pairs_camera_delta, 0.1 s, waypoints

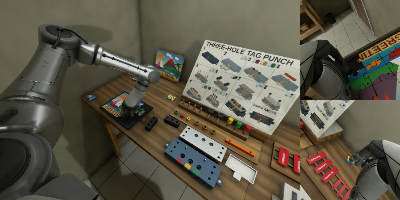R 577 187 293, 0 74 67, 34 -63 70, 104, tips 9 -10 133, 25 112 135, 7 113 135, -11 113 131. L -104 68 707, -9 70 71, 59 -54 60, 25, tips 15 -22 123, 17 -79 124, 7 -47 78, -11 -44 69. Base. Head 28 42. Camera 1384, 0 -74 -67

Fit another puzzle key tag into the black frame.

R: position x=+0 y=+0 z=+0 rotation rx=+0.1 ry=+0.1 rz=-0.1 thumb thumb_x=+0 thumb_y=+0 thumb_z=+0 | L: position x=+0 y=-15 z=-13 grip=+6 thumb thumb_x=-1 thumb_y=+4 thumb_z=+0 index index_x=+0 index_y=-3 index_z=+0 middle middle_x=+0 middle_y=+0 middle_z=+0 ring ring_x=+0 ring_y=+1 ring_z=+2 | base forward=+0 left=+0 turn_left=+0.0 | head pan=-0.2 tilt=+0.1
